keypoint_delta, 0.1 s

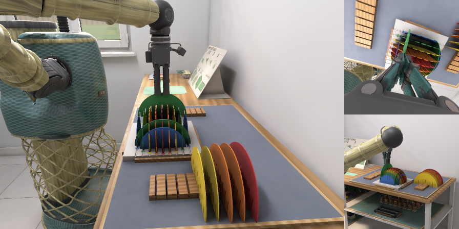R -37 188 687, 0 100 0, 6 0 -100, 2. Camera 364, 0 38 93, 100 1 0

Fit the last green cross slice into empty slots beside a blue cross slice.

R500522499501500496500500505
